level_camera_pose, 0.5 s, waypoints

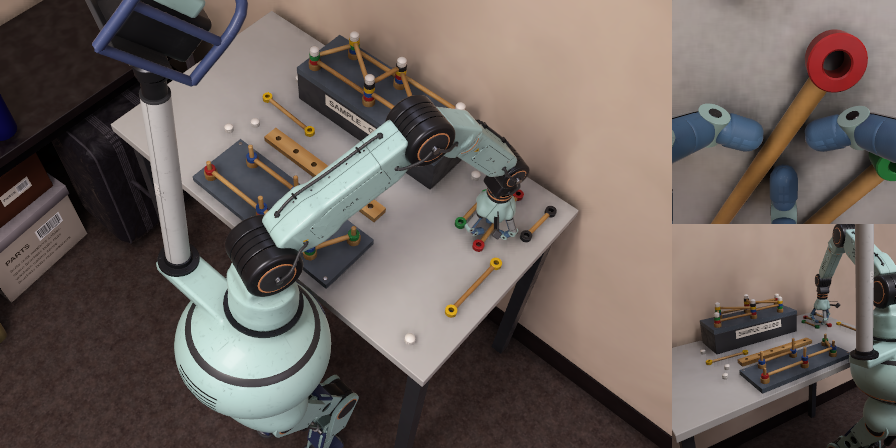R 368 1572 1022, 0 100 0, -80 0 60, 29, tips 0 -23 133, 19 12 133, -19 11 133. Base. Camera 1576, 0 83 55, 100 1 0
R592893506500600500420500560029t500500500i500500500m500500500 B500500500

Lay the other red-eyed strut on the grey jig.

R592894506500600500420501560011t500507498i489493497m512493497
